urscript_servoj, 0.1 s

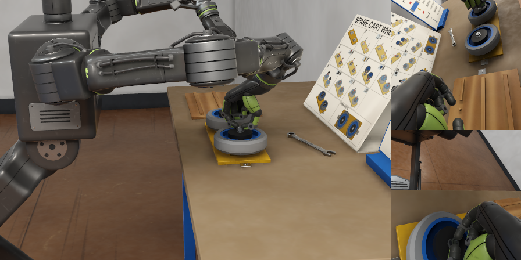R joints 100 28 -103 84 137 -78 -86, 428 -61 49, 0 0 -100, -70 71 0, 1, tips 18 34 106, 18 58 108, 7 44 68, -10 40 60, -21 40 54. L joints 130 80 -120 97 124 -72 -46, 425 369 119, -1 -1 -100, -50 86 0, 11, tips 17 -28 106, 17 -66 108, 6 -44 74, -9 -40 66, -21 -39 59. Torso joints 331. Base. Camera 206 -1455 508, 8 95 -31, 100 -9 -2
servoj([1.7513, 0.4934, -1.7978, 1.4745, 2.3901, -1.3611, -1.5054]) # right
rq_move(251) # right
set_thumb([0.018, 0.034, 0.106]) # right
set_index([0.018, 0.058, 0.108]) # right
set_middle([0.007, 0.044, 0.068]) # right
set_ring([-0.010, 0.040, 0.060]) # right
set_little([-0.021, 0.040, 0.054]) # right
servoj([2.2617, 1.3970, -2.0868, 1.6992, 2.1622, -1.2570, -0.7963]) # left
rq_move(224) # left
set_thumb([0.017, -0.028, 0.106]) # left
set_index([0.017, -0.066, 0.108]) # left
set_middle([0.006, -0.044, 0.074]) # left
set_ring([-0.009, -0.040, 0.066]) # left
set_little([-0.021, -0.039, 0.059]) # left
set_torso([0.331])
set_base([0.000, 0.000, 0.0000])

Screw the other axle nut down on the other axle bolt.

servoj([1.8338, 0.6302, -1.8888, 1.6859, 2.3297, -1.0129, -1.0823]) # right
rq_move(255) # right
set_thumb([0.018, 0.040, 0.104]) # right
set_index([0.019, 0.052, 0.105]) # right
set_middle([0.007, 0.044, 0.066]) # right
set_ring([-0.010, 0.041, 0.058]) # right
set_little([-0.021, 0.040, 0.053]) # right
servoj([2.2618, 1.3970, -2.0866, 1.6976, 2.1625, -1.2583, -0.7974]) # left
set_thumb([0.018, -0.028, 0.107]) # left
set_index([0.017, -0.066, 0.107]) # left
set_middle([0.006, -0.043, 0.074]) # left
set_ring([-0.009, -0.040, 0.065]) # left
set_little([-0.022, -0.039, 0.059]) # left
set_base([0.000, 0.000, 0.0003])
